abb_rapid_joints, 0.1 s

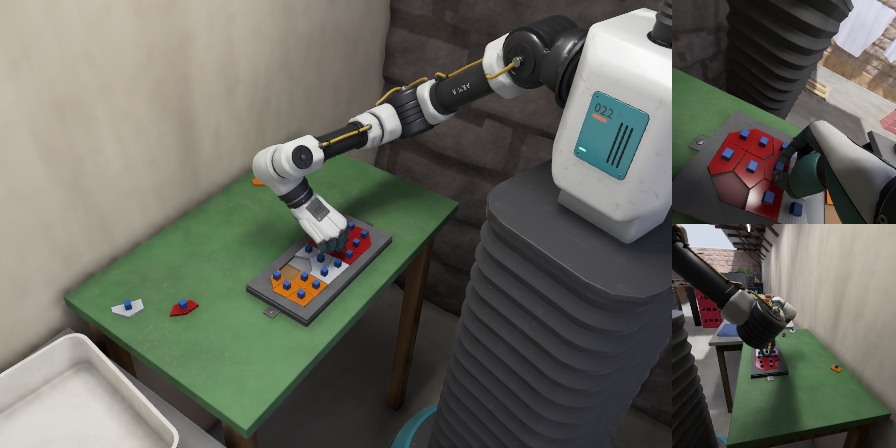R joints -2 49 98 85 -109 -87, 258 -388 896, -23 -6 -97, -26 97 0, 3, tips 16 33 125, 16 57 126, 7 45 65, -10 42 57, -21 42 52. Torso joints 448. Base. Camera 825 344 1726, -47 -61 -64, -81 59 3
MoveAbsJ [-2.2,48.9,98.3,85.4,-108.8,-86.8], vmax, fine, tool0;
g_MoveTo 2.8;
Set_thumb [15.7,33.4,124.5];
Set_index [16.1,57.4,126.0];
Set_middle [6.6,45.0,65.0];
Set_ring [-9.9,42.2,57.1];
Set_little [-21.5,41.6,52.1];
Set_torso [448.4];
Set_base [0.0,0.0,0.0];

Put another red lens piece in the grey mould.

MoveAbsJ [-2.3,49.1,98.6,85.6,-108.7,-86.6], vmax, fine, tool0;
g_MoveTo 7.4;
Set_thumb [14.7,29.4,124.5];
Set_index [15.1,61.4,126.0];
Set_middle [6.6,44.9,64.9];
Set_ring [-10.0,42.4,56.9];
Set_little [-21.1,41.6,52.0];
Set_base [-0.1,0.0,0.0];
